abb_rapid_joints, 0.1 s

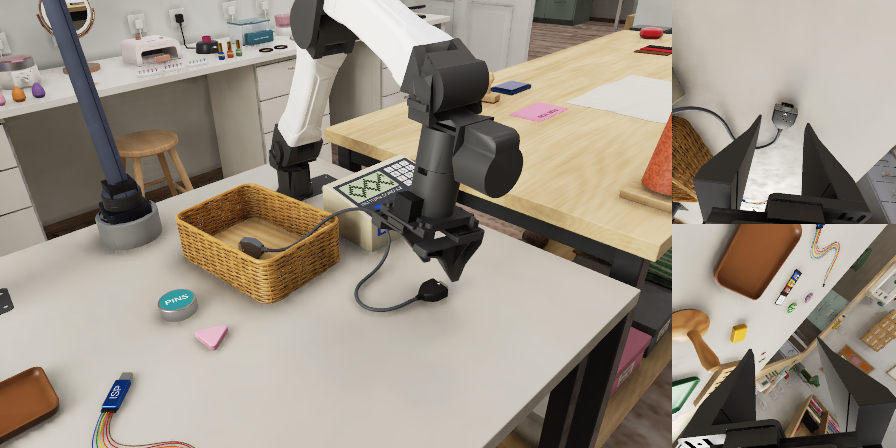R joints -32 -42 144 35 57 14, 291 -324 126, 78 16 -61, 28 78 56, 75. L joints 6 31 82 69 81 -88, 456 275 46, -4 -16 -99, 100 -7 -3, 52. Camera 844 -187 448, -70 52 -49, 61 79 -4
T_ROB_R: MoveAbsJ [-32.2,-42.0,144.1,34.7,56.7,14.3], vmax, fine, tool0;
T_ROB_R: g_MoveTo 75.0;
T_ROB_L: MoveAbsJ [5.8,30.7,81.6,69.1,80.6,-88.2], vmax, fine, tool0;
T_ROB_L: g_MoveTo 52.1;

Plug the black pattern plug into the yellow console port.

T_ROB_L: MoveAbsJ [5.8,30.7,81.6,69.1,80.5,-88.6], vmax, fine, tool0;
T_ROB_L: g_MoveTo 51.5;
